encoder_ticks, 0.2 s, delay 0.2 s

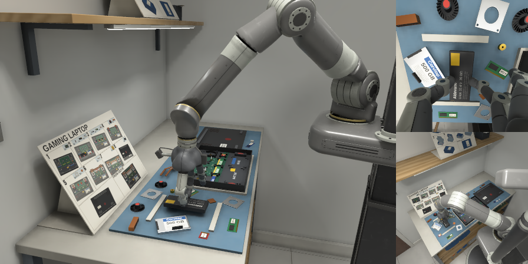R joints -60 50 -27 100 23 44 79, 492 354 63, 0 0 -100, 22 -98 0, 30, tips 0 -28 176, 30 107 170, 0 26 179, -30 108 170. Torso joints 873. Base. Camera 41 1160 593, 43 -84 -32, -89 -46 2
1365,2621,1741,3186,2312,2550,2950,30,0,-28,176,30,107,170,0,26,179,-30,108,170,873,0,0,2048

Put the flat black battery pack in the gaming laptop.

1363,2615,1738,3187,2307,2556,2951,16,0,18,151,30,98,175,0,-36,134,-30,100,174,873,0,0,2048
